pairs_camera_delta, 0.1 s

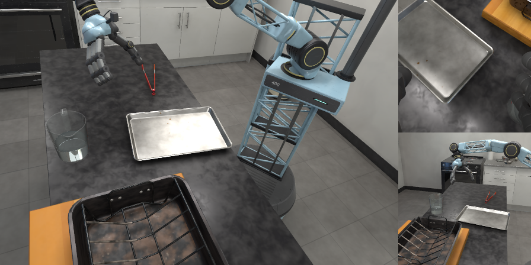R -263 -220 912, 44 85 30, -53 51 -68, 140, tips 0 -83 176, 30 81 178, 0 81 178, -30 81 178. Camera 1659, 13 -73 -67

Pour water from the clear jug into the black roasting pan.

position x=-22 y=+8 z=+7 rotation rx=-4.5 ry=+8.1 rz=+1.4 thumb thumb_x=+0 thumb_y=+0 thumb_z=+0 index index_x=+0 index_y=+0 index_z=+0 middle middle_x=+0 middle_y=+0 middle_z=+0 ring ring_x=+0 ring_y=+0 ring_z=+0
